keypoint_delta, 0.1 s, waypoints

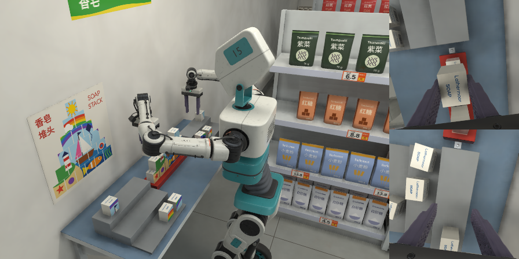R -32 855 1826, 0 100 0, -91 0 42, 66. L -253 817 1333, 0 100 0, -91 0 42, 46. Base. Camera 1059, -1 48 88, 100 2 0

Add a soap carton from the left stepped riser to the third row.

R519508546499500500499500500 L515486530505500499494500504 B500500500
